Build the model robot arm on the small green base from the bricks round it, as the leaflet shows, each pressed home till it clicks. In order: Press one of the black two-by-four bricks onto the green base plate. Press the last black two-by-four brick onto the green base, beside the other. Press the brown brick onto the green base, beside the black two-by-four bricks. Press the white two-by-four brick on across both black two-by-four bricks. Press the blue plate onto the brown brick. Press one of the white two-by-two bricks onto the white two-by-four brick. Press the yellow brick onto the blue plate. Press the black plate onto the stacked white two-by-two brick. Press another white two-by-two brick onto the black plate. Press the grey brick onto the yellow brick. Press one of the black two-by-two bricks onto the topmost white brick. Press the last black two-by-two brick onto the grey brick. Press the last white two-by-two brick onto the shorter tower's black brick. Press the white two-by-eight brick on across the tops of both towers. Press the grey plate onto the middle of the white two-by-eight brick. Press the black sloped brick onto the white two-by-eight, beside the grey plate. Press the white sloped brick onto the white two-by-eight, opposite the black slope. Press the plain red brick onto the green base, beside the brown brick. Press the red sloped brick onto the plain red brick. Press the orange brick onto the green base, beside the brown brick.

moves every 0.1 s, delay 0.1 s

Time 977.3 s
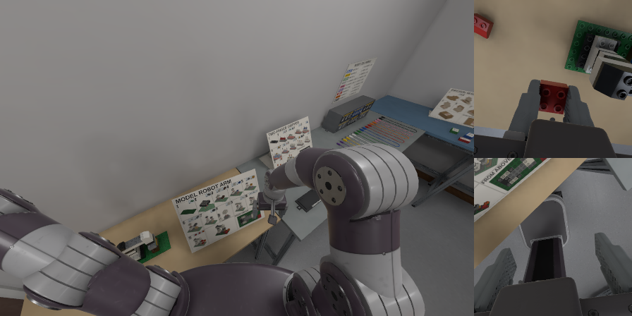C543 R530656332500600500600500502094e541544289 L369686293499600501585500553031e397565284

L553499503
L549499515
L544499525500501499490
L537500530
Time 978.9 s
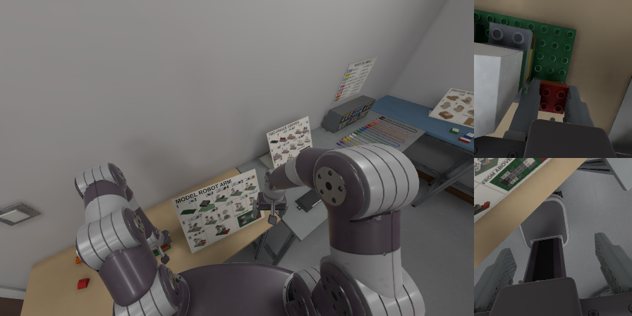C543 R530656332500600500600500502094e541544289 L411712321488597522587500550030e410588318

hold
hold
L500500500
L501503500
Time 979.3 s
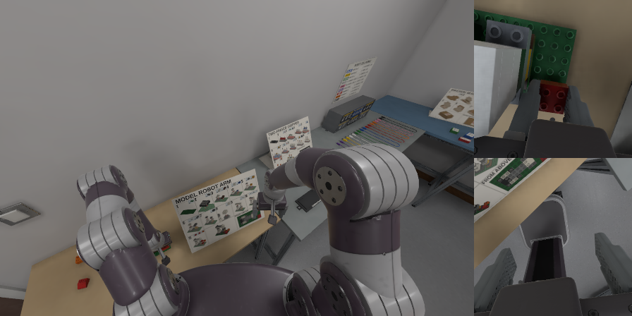C543 R530656332500600500600500502094e541544289 L411713321487597523587500550030e410589319

L502506501
L502506501
L501504501
L500502500
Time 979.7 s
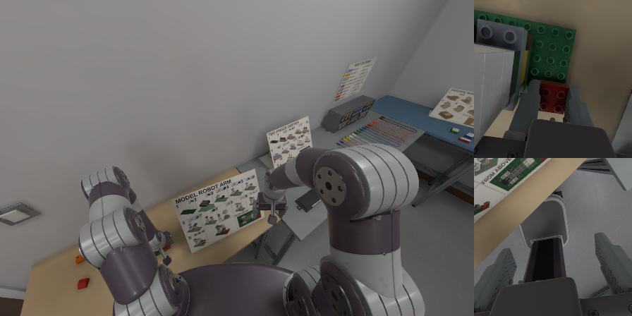C543 R530656332500600500600500502094e541544289 L411715322487597523587500550030e410591320

L499501499
L499501498
L500500497
L501500498
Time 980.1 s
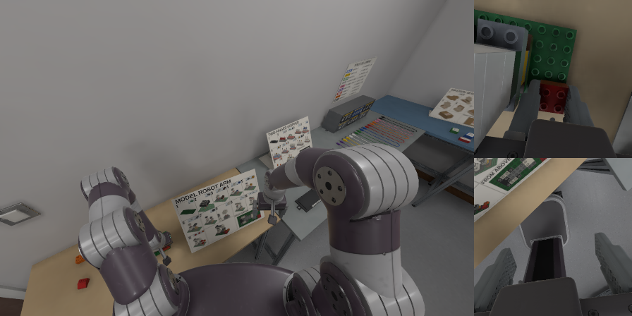C543 R530656332500600500600500502094e541544289 L411715321487596523587500550030e409592319

L502500500
L501505500
L501510500
L500509499
